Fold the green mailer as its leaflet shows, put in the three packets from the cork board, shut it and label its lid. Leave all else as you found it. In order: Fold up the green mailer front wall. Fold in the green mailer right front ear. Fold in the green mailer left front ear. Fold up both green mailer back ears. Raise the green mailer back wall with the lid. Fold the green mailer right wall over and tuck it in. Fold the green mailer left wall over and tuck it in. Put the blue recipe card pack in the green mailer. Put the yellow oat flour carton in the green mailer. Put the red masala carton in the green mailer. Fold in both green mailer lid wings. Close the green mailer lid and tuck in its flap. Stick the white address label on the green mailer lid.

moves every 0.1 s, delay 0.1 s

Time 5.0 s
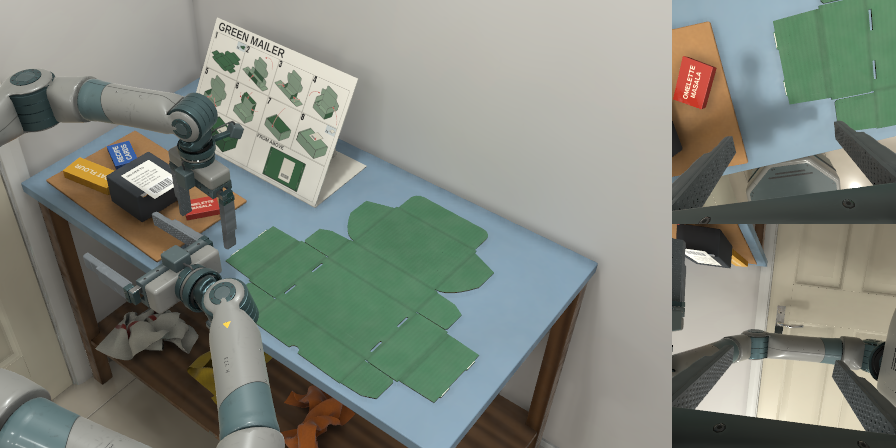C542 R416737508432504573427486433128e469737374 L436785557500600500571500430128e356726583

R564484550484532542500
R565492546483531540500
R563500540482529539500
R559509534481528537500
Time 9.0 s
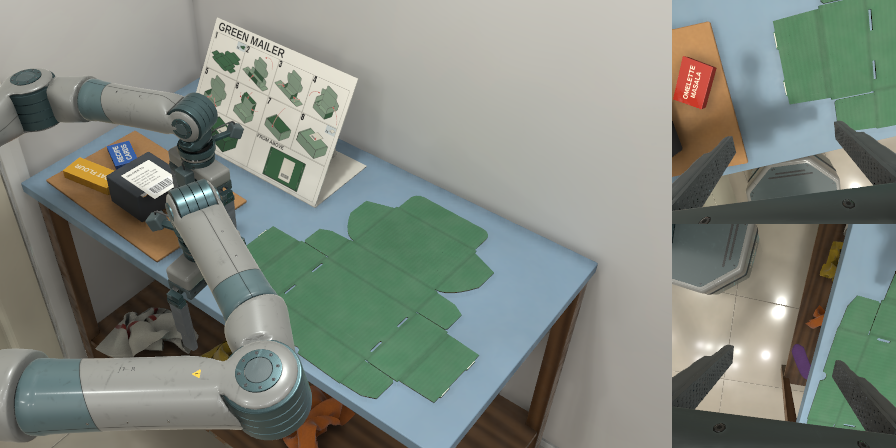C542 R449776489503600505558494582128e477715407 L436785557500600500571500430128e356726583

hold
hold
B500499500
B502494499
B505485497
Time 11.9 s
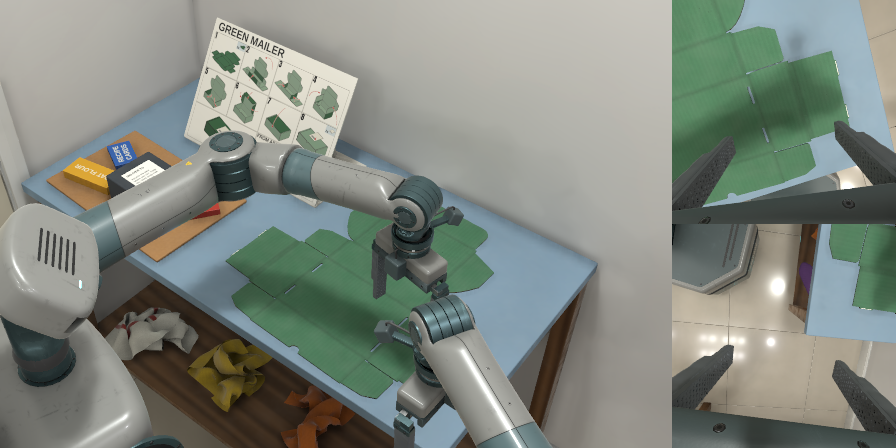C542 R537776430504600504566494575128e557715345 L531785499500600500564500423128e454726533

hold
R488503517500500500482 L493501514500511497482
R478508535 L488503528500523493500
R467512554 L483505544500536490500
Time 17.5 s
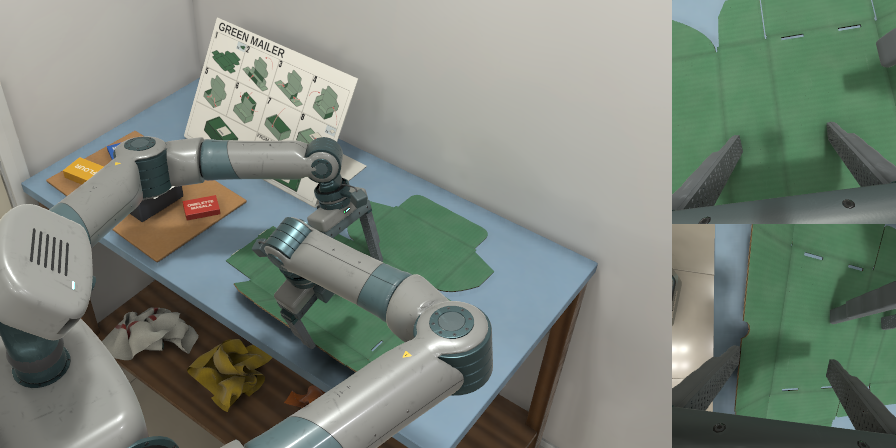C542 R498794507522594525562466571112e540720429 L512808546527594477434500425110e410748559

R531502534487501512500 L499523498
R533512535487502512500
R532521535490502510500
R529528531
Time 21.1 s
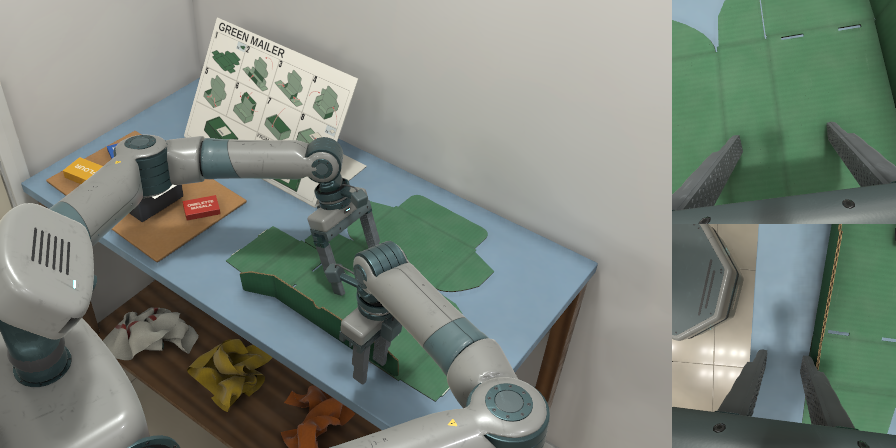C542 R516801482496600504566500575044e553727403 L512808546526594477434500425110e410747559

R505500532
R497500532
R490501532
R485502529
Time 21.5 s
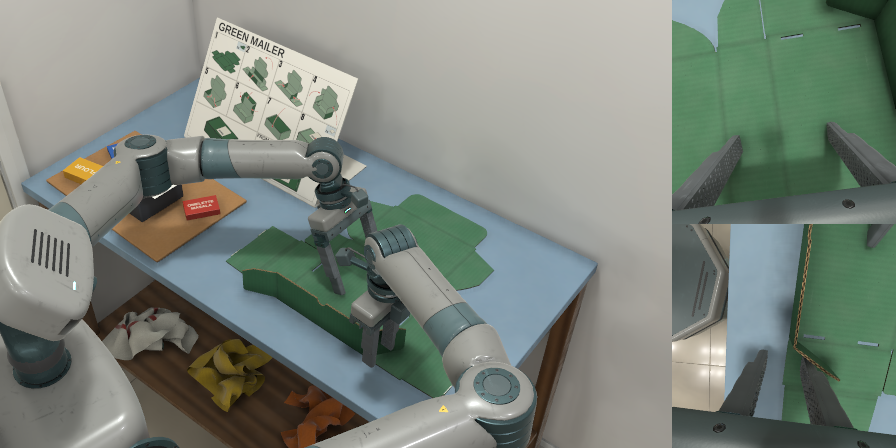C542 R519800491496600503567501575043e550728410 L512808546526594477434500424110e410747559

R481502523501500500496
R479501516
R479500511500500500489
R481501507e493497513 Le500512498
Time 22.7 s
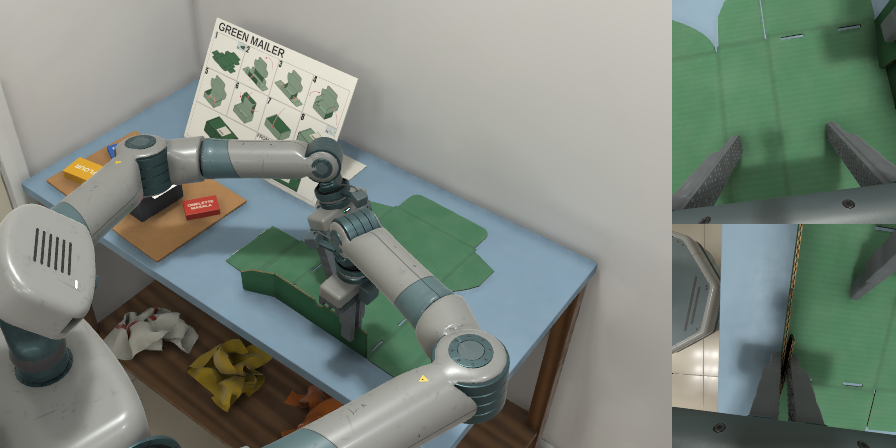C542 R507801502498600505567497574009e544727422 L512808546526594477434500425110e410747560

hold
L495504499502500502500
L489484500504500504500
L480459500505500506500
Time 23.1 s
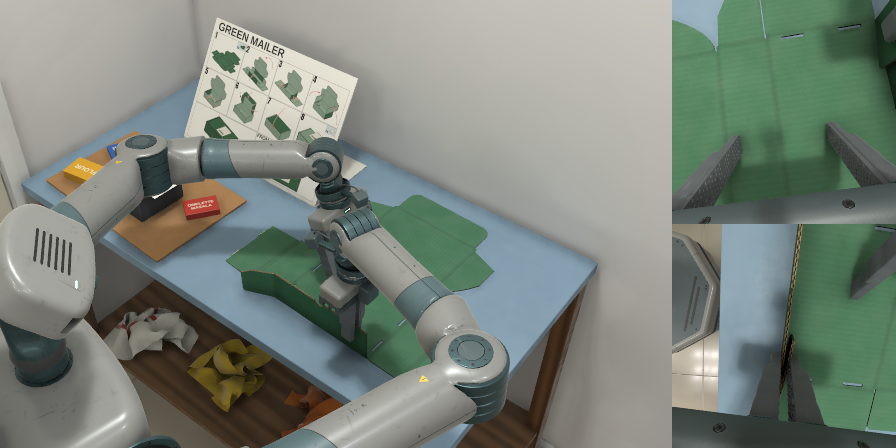C542 R507801502498600505567498574009e544727422 L512808546525594478434500425110e410747560

L471436498506500506500
L457440486506500506500
L443459474506500507500
L433480463506500507500e463484510
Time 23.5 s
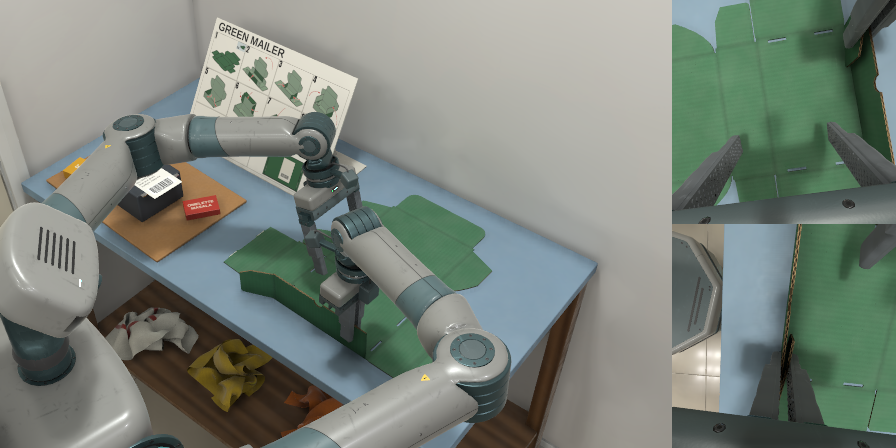C542 R507801502497600504567499575009e544727422 L501791544519597484434501425110e406737562

L428492458506501508460
L426498456505501508460
L426502456505500508460
L428509458505500507467
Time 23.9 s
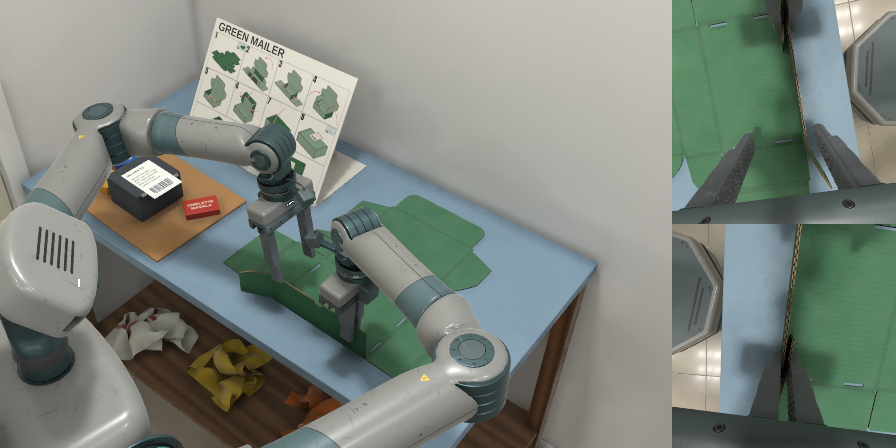C542 R507801502497600504567499575009e544727422 L477788531511599492434501425070e392733565

L434519463504500507500
L452532476e479511501
L472539492
L486531514500500502500
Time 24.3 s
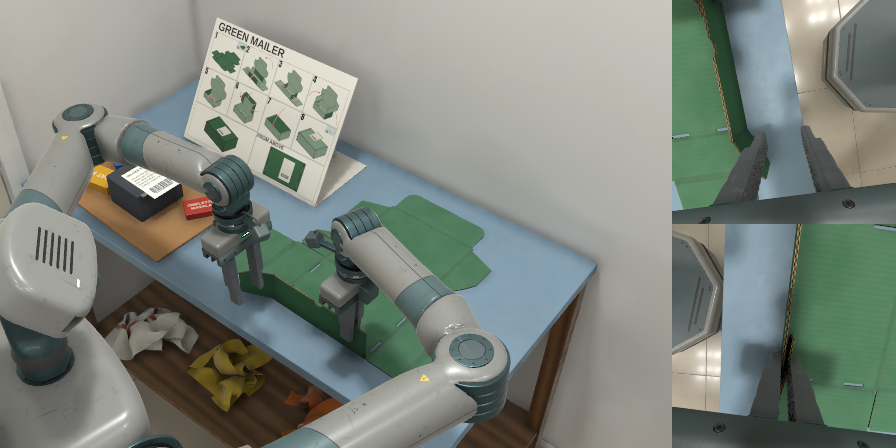C542 R507801502497600504566499575009e544727422 L456797520505600497434501425044e381735566

L494517532
L503505539
L511500537
L519499530
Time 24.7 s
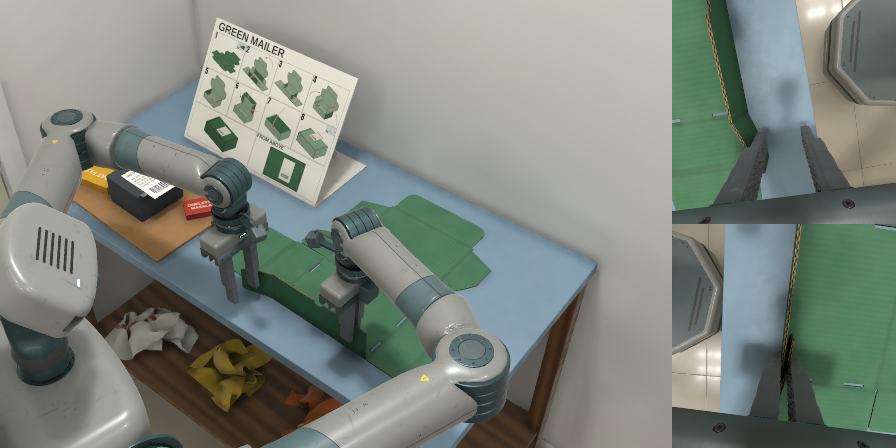C542 R507801502497600504567499575009e544727422 L456801530504600496434500425044e376737566

L525499523
L529499514
L531499506
L530499499
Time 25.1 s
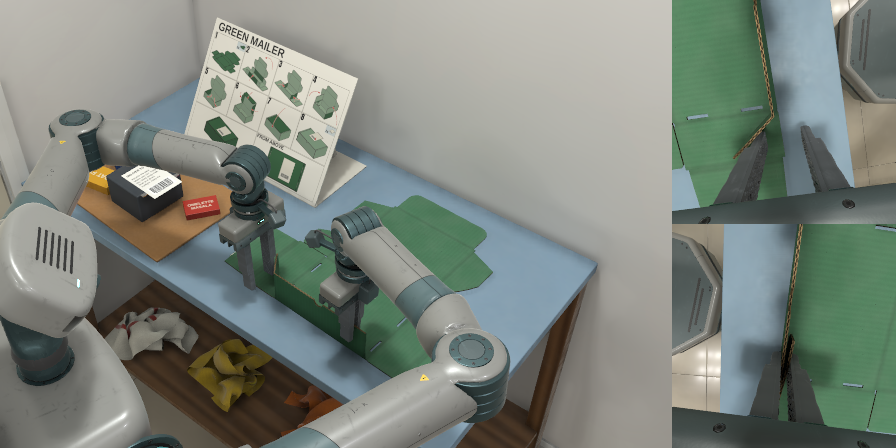C542 R507801502497600504567499574009e544727422 L465801538504600496434499425044e382737566

R499504497 L528499493501500499497
L525500487
L521500483
L517499480
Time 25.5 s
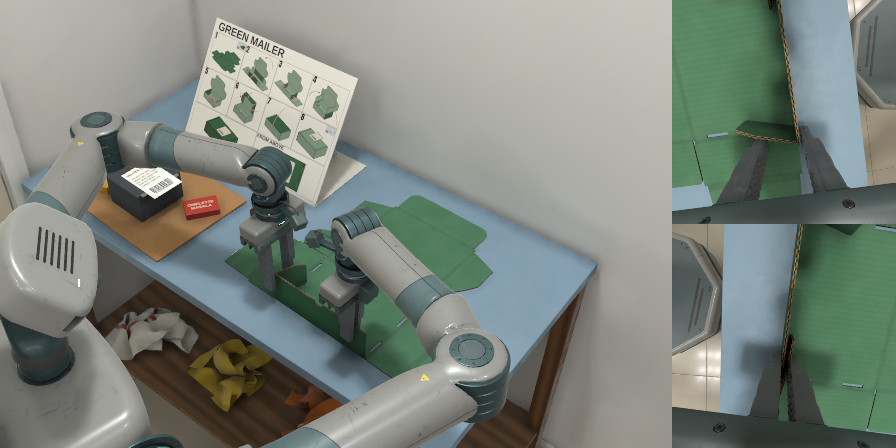C542 R507801502497600504567499574009e544727422 L474801535504600497434500425041e392738565

L514499479500500500488e522500496
L510499480e517498497
L506499483500500500488
L501499487
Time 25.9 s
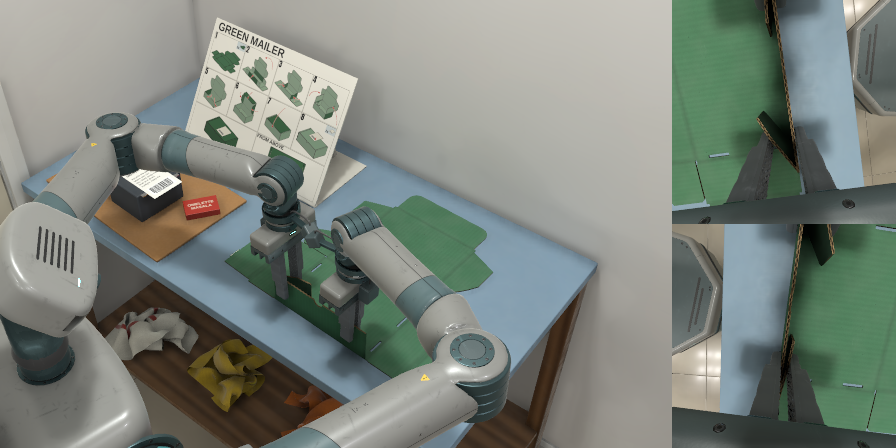C542 R507801502497600504567499574009e544727422 L478801529504600497434500425018e397738564

L500499492500500500483
L499499495
hold
R499502498
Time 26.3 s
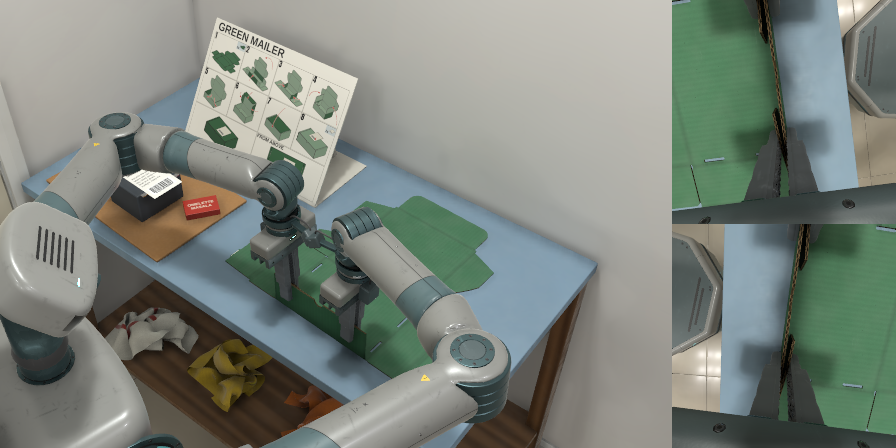C542 R507801502497600504567499574009e544727422 L478801527504600497435500424009e398737564

R500500498500499500521 L500499498499501500521
R504500499 L500499503
R510500499500499500522 L499499509500501500529
R518499496 L495499517
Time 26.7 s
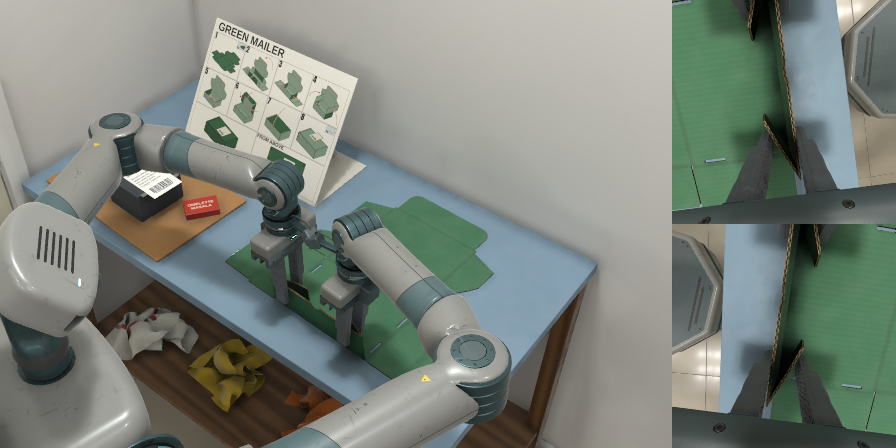C542 R507801502497600504566499575042e545727422 L478801527504600497434500425042e398737564

R523499491500500500503 L489499521500500500503
R525499484 L483500522
R524499479 L477499521
R525498473 L471498521
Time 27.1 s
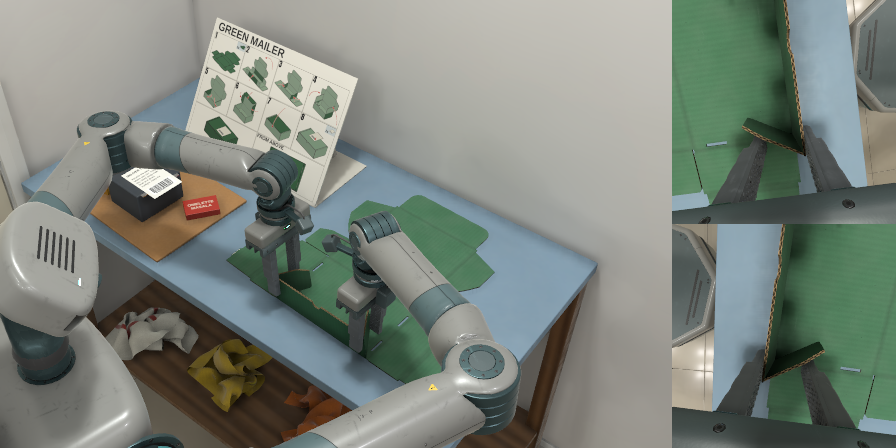C542 R515801499496600504566500575046e547728418 L474801535504600496434500425046e393737565

R528496472500503500500 L469497524500498500500
R535496482499516501500e510498477 L479497531500485501500e475500502
R539498496498530502500e504498490 L493498537499470501500e486498501
R540501511498541502500 L508500540498458502500e502499500
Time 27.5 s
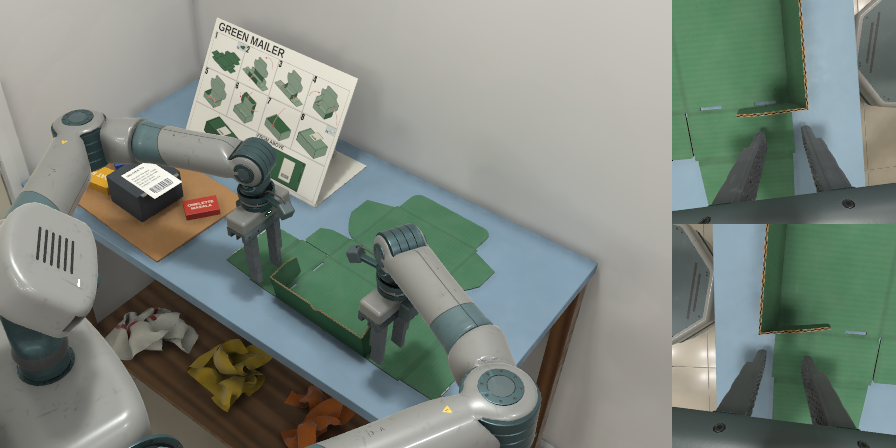C542 R527800491496600504577501564046e552727407 L466800546504600496446499416046e380737566

R536503521498545502500 L518503538498454502500e513501499
R532504529498547502500 L525504535498453502500e523503498
R529505533499547502518 L530505532498453501518e529504497
R527506536499547501500 L533505531498453501500e531504497
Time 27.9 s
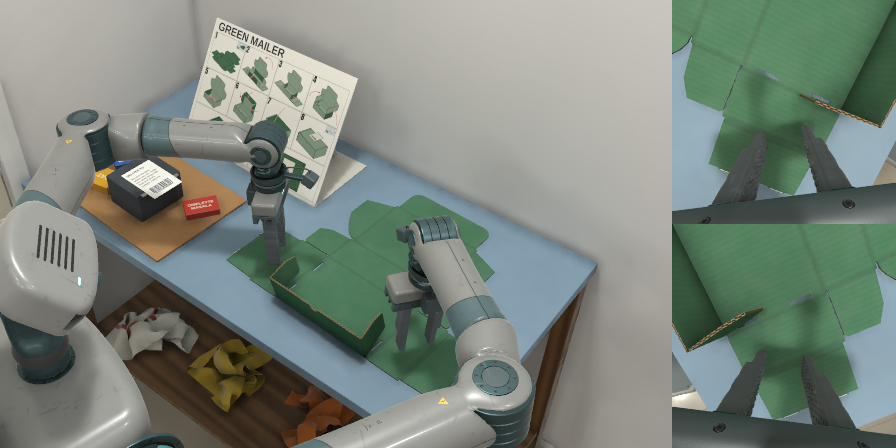C542 R538801499495600503598504521051e550727411 L472801557504600495491496400046e383737566

R527506537499547501500 L534505530499453501500e534505495
R526506537499547501500 L535505530499454501500e536505494
R526504536499546501500 L534505529499455501500e537502493
R522506531499540501500 L529505525499460501500
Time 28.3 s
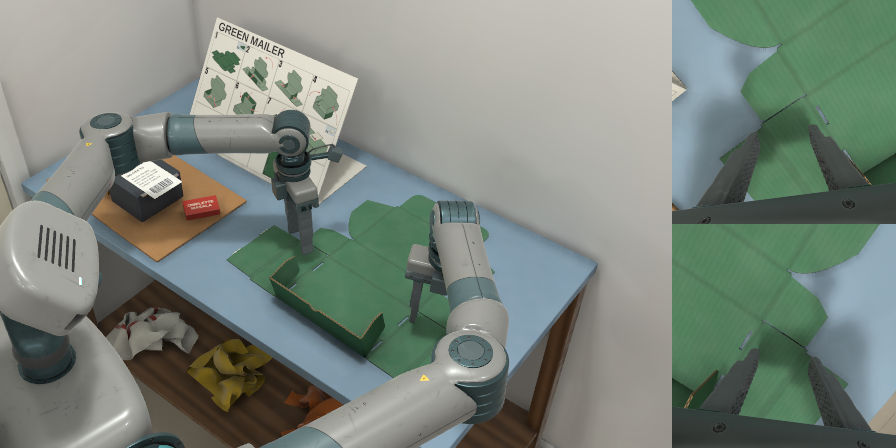C542 R547803512495600504594506466064e544729423 L483804568505600495545493411064e394738565

R518504525499533501500 L524503521499467501500
R511501515500521500500 L515501513500479500500
R505500507
hold
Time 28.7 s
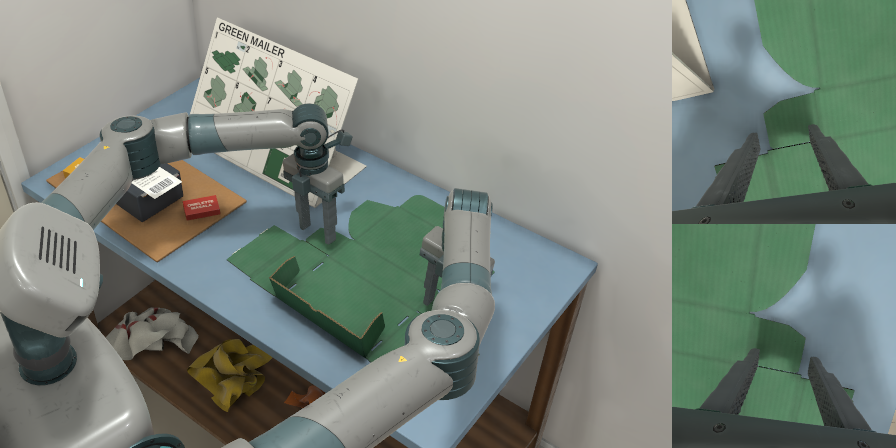C542 R553805521495600504575507434064e536732435 L491805575505600495575493434064e403739563

L500499499500499500500
hold
L500499499500500500500
R500502499 L501502499
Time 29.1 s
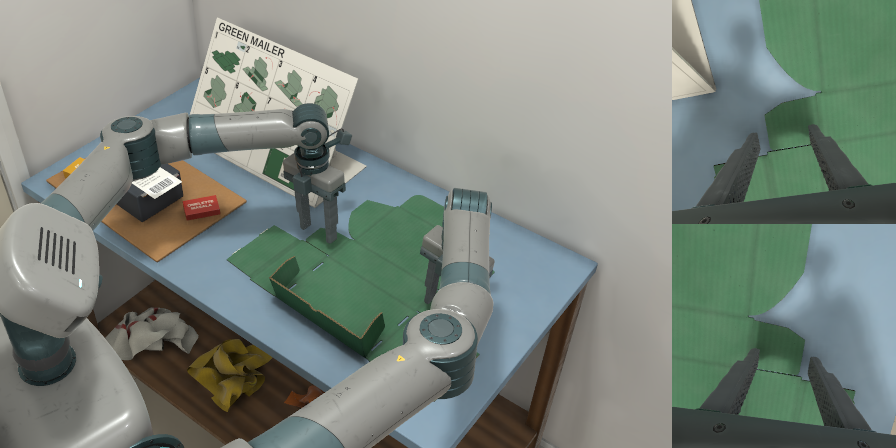C542 R553805521495600505575507434064e535732435 L491805575505600495575493434064e404739563

R501508500 L502508499
R500512501 L503512499
R499511502 L503511498
R496507503 L505507495
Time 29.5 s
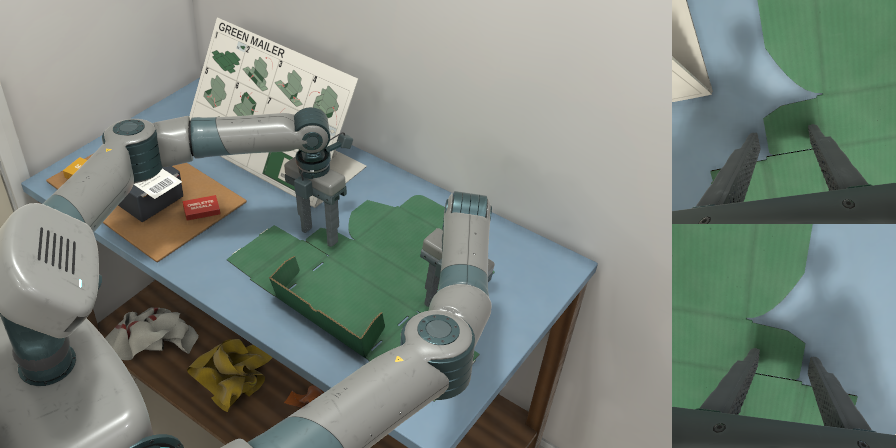C542 R553809521495600504575507434064e534734436 L492809575505600495575493434064e405741562

R491502506501500501500 L508502491
R490500507 L509501490
R493500505 L507501492499500499500
R495499503501500501500 L505499494
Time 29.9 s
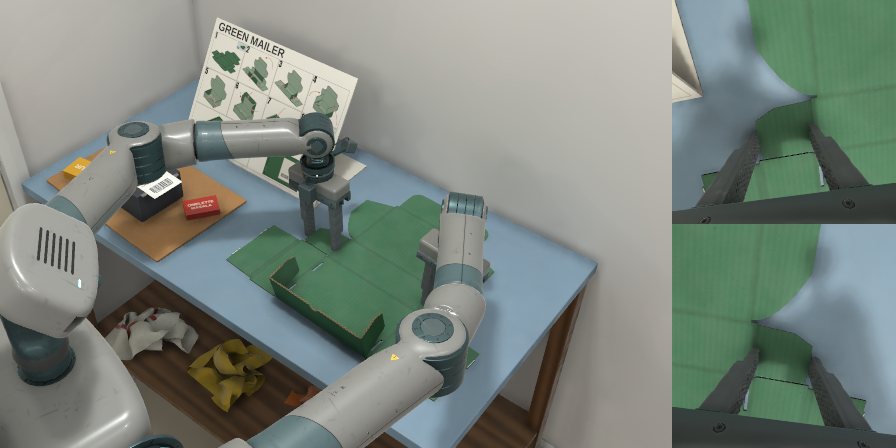C542 R552809523495600504575507434065e533735437 L494809574505600496575494434065e406741562

R494497503502500502500 L505497494498500497500
R494493503504499504500 L506493494496500495500
R494487503507499507500 L506487493493500492500
R492480504510499511500 L506480492490501489500
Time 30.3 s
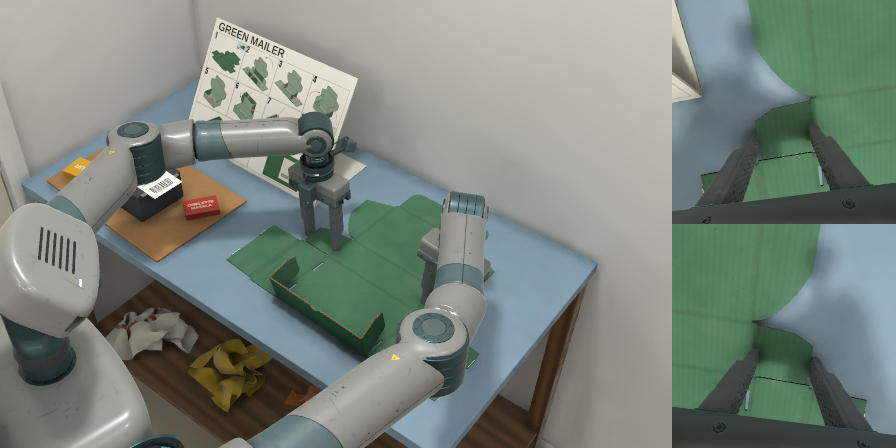C542 R552808523493600506575510434065e534734436 L494808574507600493575490435065e405741562

R490475505514500515500 L507474491487501485500
R488472507515500517500e514501482 L509472490486501483500
R486471509514500516500 L512471488486500484500e485502503
R483473512510499512491 L515473485490500488491
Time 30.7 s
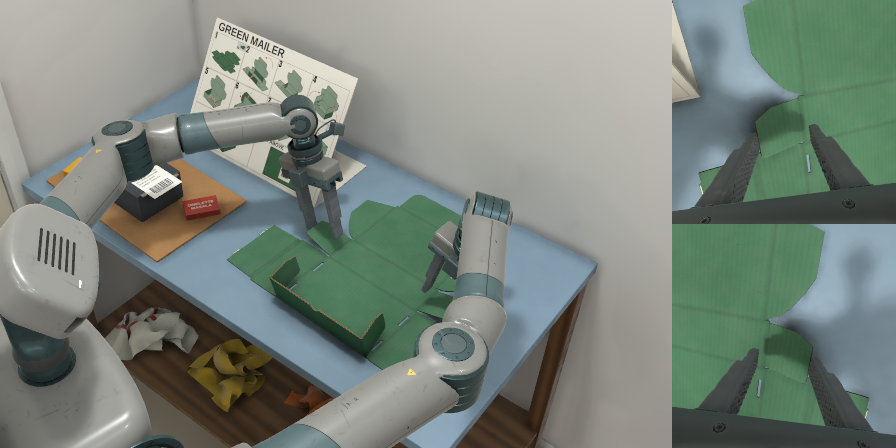C542 R551799524478595520571530436065e540733429 L495799573522595480572470437065e398741564

R479477515505499505500 L519477481495500495500
R475486519500499500479 L523485477500501500487
R472494522498500498500 L526493475502501503500
R470503523498500500492 L527503474501500502491
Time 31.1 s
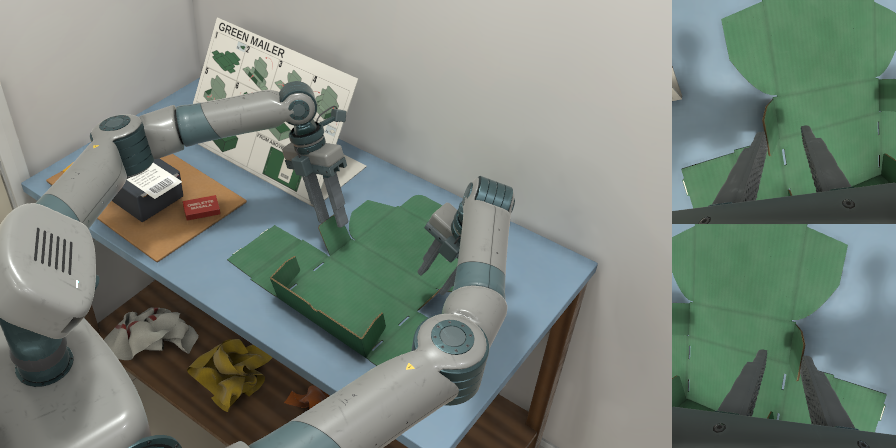C542 R546791528476595522571533438044e538730431 L500791568525594479571467438045e400738563

R470511524501500503500 L528511473498500498500
R472518522505500507500 L526518475494500494500
R475525519508500510500 L523526478491500491500
R480525517511500512500 L519528482489500488500
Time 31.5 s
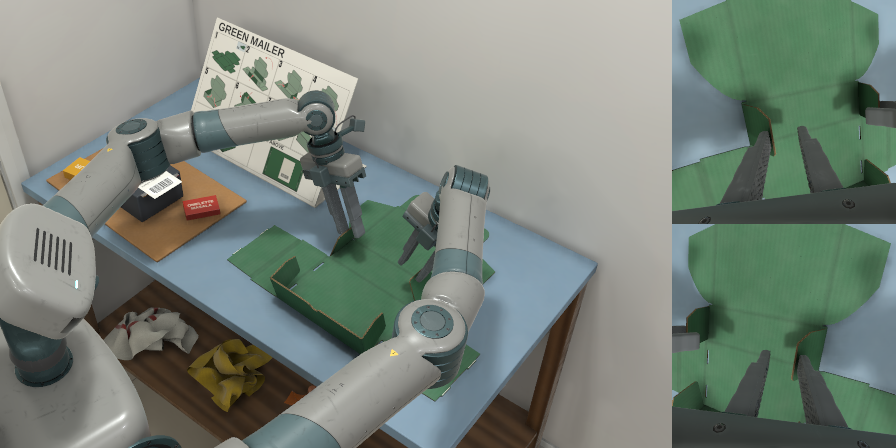C542 R536794537473593523570536438036e532731439 L509794560527593476570464438036e408739561

R484519512512500512500 L515519485489500487500
R488518506510500509500 L509517489492500490500
R492518503506500506500 L506518491495500494500
R495515502 L504515494
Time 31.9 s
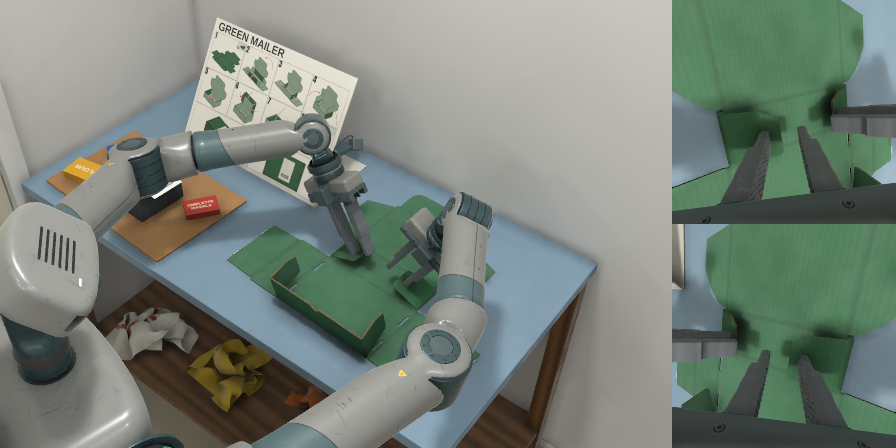C542 R531802541462586534564551443036e534741436 L514802556538586466564449443036e406749561

hold
R499498499499500498500 L500498499501500501500e505496499
R501488497496500496500 L497488501504500504500e508485501
R507478492492500491500 L492478506508500509500
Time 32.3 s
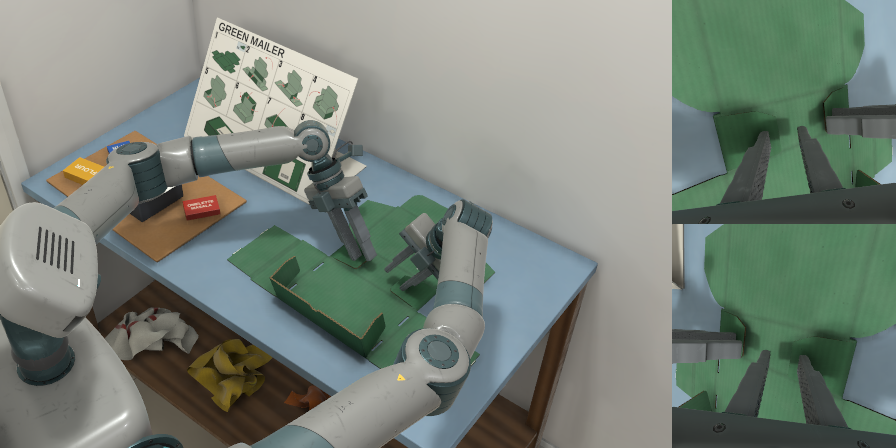C542 R531804542461586534564552443036e533744436 L515804555539585466564448443036e405751560

R515469484487500485500 L484469512513500515500
R522471477483500480500 L476471518517500520500
R529479471480500478500 L470478524520500522500
R520489469482500480540e489472511 L476490530520499517500
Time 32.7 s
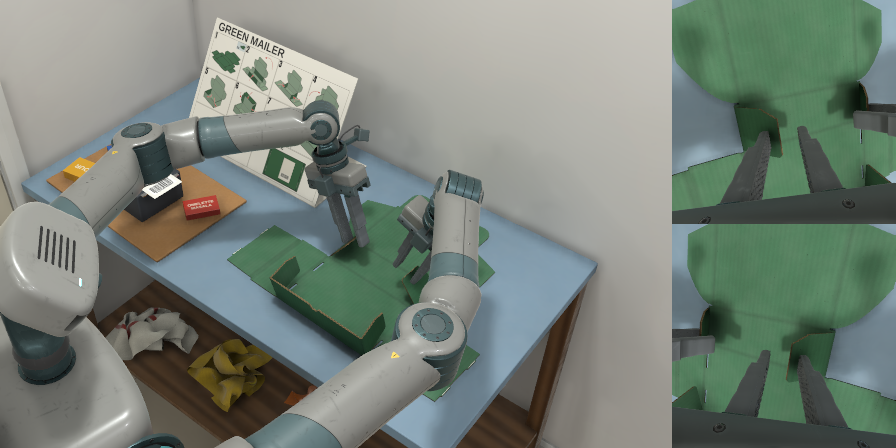C542 R536795537477595520572531437036e532733439 L509795560523595479571469437036e409741561

R499498467487500486540e505483494 L491501531517499507500
R477504467493500491540e518492480 L506509531515499497500
R463512465495500494540e520498477 L515513530514500492500
R454520463495500495540e516502481 L517514530513500490500
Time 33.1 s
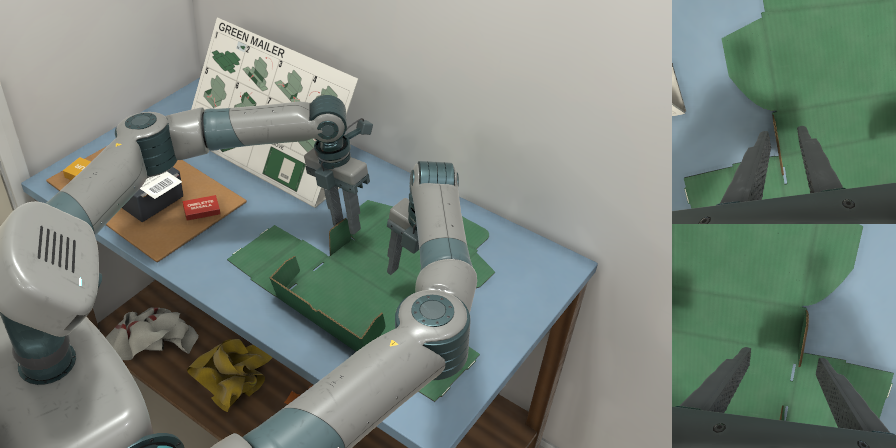C542 R535795526494600506575509434099e533725438 L507796571516599499574487434036e412735560

R453527466495500496514 L514511524510500491500
R458533472496500497500 L508507514506500494464
R470533481497500498500
R483530490
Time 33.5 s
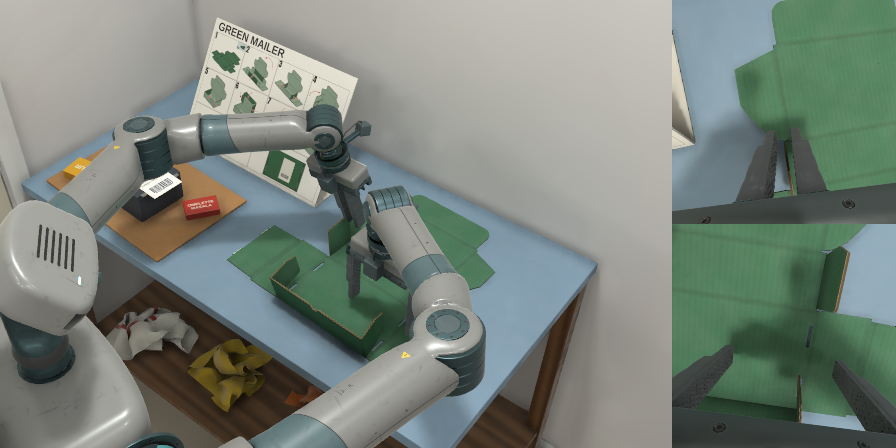C542 R521804516500600501575501434128e538726432 L511800579524597509573488432003e410737561

R493521495
hold
R499507498
hold
